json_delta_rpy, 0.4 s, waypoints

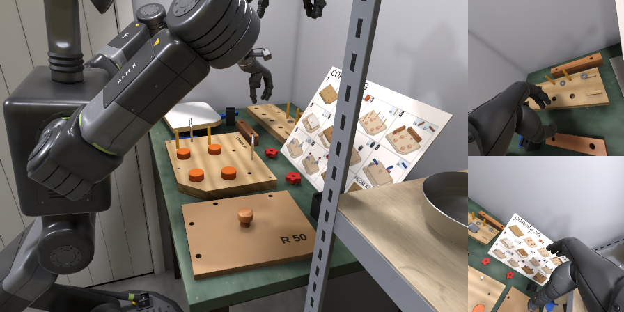R 493 -76 433, 0 0 -100, 100 0 0, 96, tips 15 -12 123, 21 106 124, 4 106 125, -13 107 122, -28 104 102. L 577 252 136, 0 0 -100, -88 -48 0, 38, tips 15 -21 124, 24 -73 125, 6 -73 125, -10 -40 66, -22 -39 60. Base. Camera 159 -761 492, 27 84 -47, 95 -30 1

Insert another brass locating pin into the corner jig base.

{"right": {"position": {"x": -0.4, "y": 0.0, "z": 0.1}, "rotation": {"roll": 0.1, "pitch": 0.1, "yaw": 0.0}, "thumb": {"thumb_x": 0.0, "thumb_y": 0.1, "thumb_z": 0.0}}, "left": {"position": {"x": 123.3, "y": 50.9, "z": -2.7}, "rotation": {"roll": -0.5, "pitch": -0.1, "yaw": -9.7}, "thumb": {"thumb_x": 0.1, "thumb_y": 0.4, "thumb_z": 0.0}, "index": {"index_x": -0.3, "index_y": -0.1, "index_z": 0.1}, "middle": {"middle_x": 0.0, "middle_y": -0.1, "middle_z": 0.0}, "ring": {"ring_x": 0.0, "ring_y": 0.0, "ring_z": -0.3}, "little": {"little_x": 0.2, "little_y": 0.0, "little_z": 0.1}}}
